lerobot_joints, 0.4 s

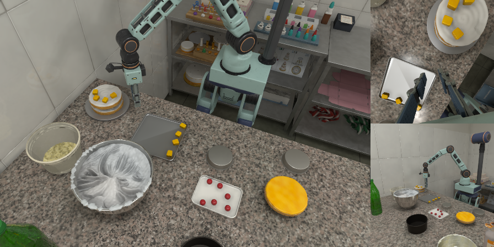R joints 43 30 3 97 -2 54 10, 413 -336 992, 0 0 -100, -76 -65 1, 37. Torso joints 382. Base. Camera 1096 137 1784, -61 -22 -76, -37 93 3
{"j1.pos": 43.2, "j2.pos": 29.8, "j3.pos": 2.9, "j4.pos": 96.8, "j5.pos": -2.2, "j6.pos": 53.6, "j7.pos": 10.3, "grip.pos": 27, "t1.pos": 382.1, "forward.pos": 0.0, "left.pos": 0.0, "turn_left.pos": 0.0}

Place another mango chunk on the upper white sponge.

{"j1.pos": 32.9, "j2.pos": 26.0, "j3.pos": -0.6, "j4.pos": 106.3, "j5.pos": -0.1, "j6.pos": 47.9, "j7.pos": 34.2, "grip.pos": 27, "t1.pos": 382.1, "forward.pos": 0.0, "left.pos": 0.1, "turn_left.pos": 0.0}
